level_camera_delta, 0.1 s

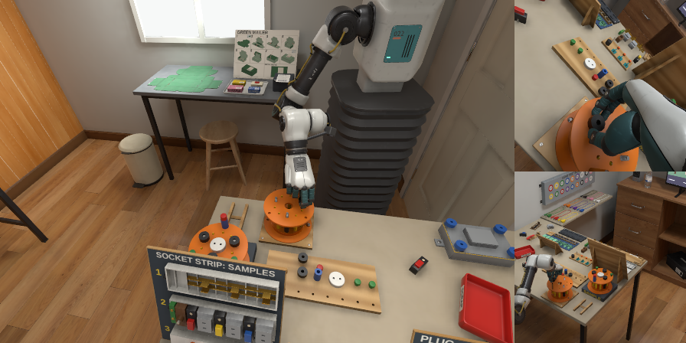R 114 570 535, 1 100 0, 10 0 -100, 19, tips 16 31 124, 24 64 125, 7 65 125, -10 41 57, -21 41 52. Base. Camera 685, -2 65 76, 100 4 0

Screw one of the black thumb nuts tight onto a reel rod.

R500500499501549501485t500514496i498491497m499492498r499501499l500500500 B500500500
